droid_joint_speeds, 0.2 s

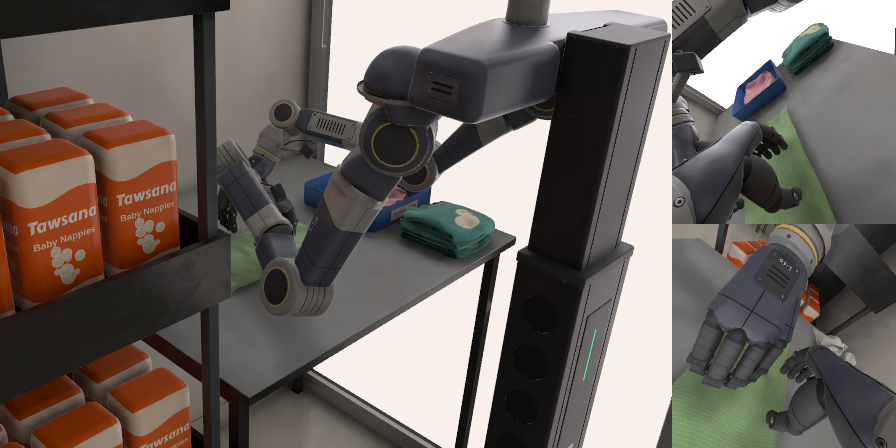R joints -19 53 -2 42 37 -79 -69, 566 89 853, 0 2 -100, 5 100 2, 57, tips 15 11 125, 21 82 125, 4 83 125, -12 83 122, -28 86 109. L joints 34 30 -45 87 57 -91 -63, 459 104 851, 1 -4 -100, -13 99 -4, 58, tips 15 -10 124, 21 -83 125, 4 -83 125, -13 -83 122, -28 -86 109. Torso joints 594. Base. Camera -556 1014 1560, 61 -66 -44, -71 -70 6

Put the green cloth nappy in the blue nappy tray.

[-0.05, 0.19, 0.00, -0.51, 0.12, 0.12, -0.43, 0.40, 0.000, 0.000, 0.000, 0.000, 0.000, 0.000, 0.000, 0.000, 0.000, 0.000, 0.000, 0.000, 0.000, 0.000, 0.000, -0.08, -0.02, -0.07, -0.13, 0.04, 0.02, -0.23, 0.39, 0.000, 0.000, 0.000, 0.000, 0.000, 0.000, 0.000, 0.000, 0.000, 0.000, 0.000, 0.000, 0.000, 0.000, 0.000, 0.000, 0.000, 0.000, 0.00]
